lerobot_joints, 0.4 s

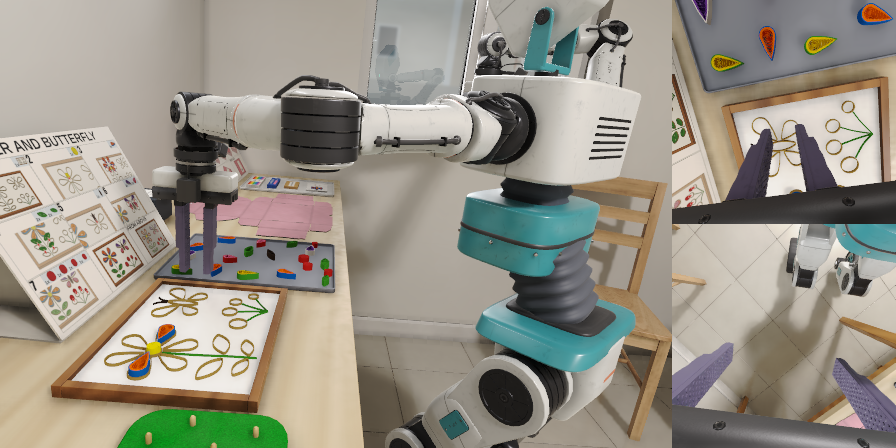R joints -16 138 44 123 -41 80 -125, 312 -203 273, 0 0 -100, 0 100 0, 128. L joints 117 93 -118 95 -92 89 -41, 351 563 69, -1 0 -100, -68 -73 0, 30. Torso joints 320. Base. Camera -318 856 370, 71 -65 -28, -65 -75 9
{"right_j1.pos": -15.8, "right_j2.pos": 137.9, "right_j3.pos": 44.5, "right_j4.pos": 123.5, "right_j5.pos": -41.5, "right_j6.pos": 79.6, "right_j7.pos": -125.2, "right_grip.pos": 100, "left_j1.pos": 116.6, "left_j2.pos": 93.3, "left_j3.pos": -118.2, "left_j4.pos": 94.7, "left_j5.pos": -91.9, "left_j6.pos": 89.1, "left_j7.pos": -41.4, "left_grip.pos": 23, "t1.pos": 320.2, "forward.pos": 0.0, "left.pos": 0.0, "turn_left.pos": 0.0}

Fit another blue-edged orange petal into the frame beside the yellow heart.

{"right_j1.pos": -15.8, "right_j2.pos": 137.9, "right_j3.pos": 44.5, "right_j4.pos": 123.5, "right_j5.pos": -41.4, "right_j6.pos": 79.6, "right_j7.pos": -125.2, "right_grip.pos": 100, "left_j1.pos": 110.5, "left_j2.pos": 76.3, "left_j3.pos": -121.4, "left_j4.pos": 90.3, "left_j5.pos": -85.1, "left_j6.pos": 78.7, "left_j7.pos": -31.0, "left_grip.pos": 23, "t1.pos": 320.1, "forward.pos": 0.0, "left.pos": 0.0, "turn_left.pos": 0.0}
